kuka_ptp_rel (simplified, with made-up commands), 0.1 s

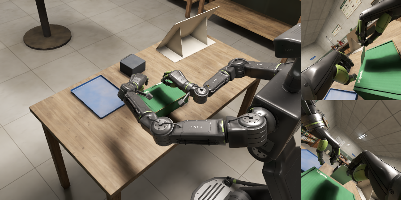R joints 66 8 -92 96 -24 -90 89, 573 56 981, 79 -6 -61, 61 4 79, 0, tips 16 39 124, 21 51 125, 4 50 124, -12 46 121, -28 49 109. L joints 70 34 -72 55 137 -51 -77, 643 132 940, 20 -47 -86, -33 80 -51, 25, tips 15 -27 125, 21 -67 126, 4 -67 125, -13 -67 122, -28 -69 109. Torso joints 413. Base. Camera -120 967 1921, 47 -55 -69, -73 -68 5

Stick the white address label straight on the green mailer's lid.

R: PTP_REL {A1 0.00, A2 0.06, A3 0.01, A4 -0.01, A5 0.00, A6 0.07, A7 0.01}
L: GRIP(24.7)
